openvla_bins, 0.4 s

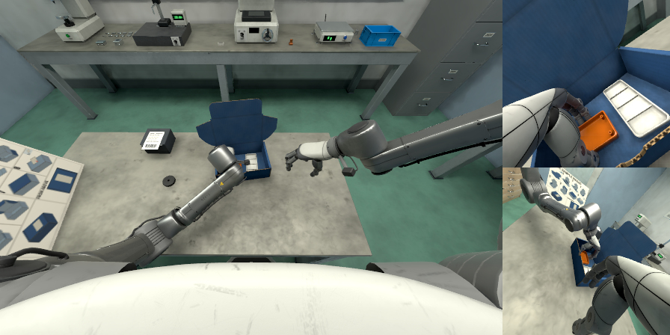R 184 11 618, 0 55 84, -90 -36 24, 69, tips 12 8 134, 26 94 136, 7 93 135, -11 44 71. L -94 -8 795, 0 56 83, 10 83 -55, 52, tips 12 -9 134, 26 -78 135, 7 -78 136, -11 -46 60. Base. Head 0 56. Camera 676, 0 -56 -83

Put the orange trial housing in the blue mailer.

128 128 128 128 128 128 170 128 128 128 128 128 128 128 128 128 128 128 128 128 128 128 128 128 128 157 127 134 128 128 120 128 128 121 128 128 129 130 128 128 128 128 128
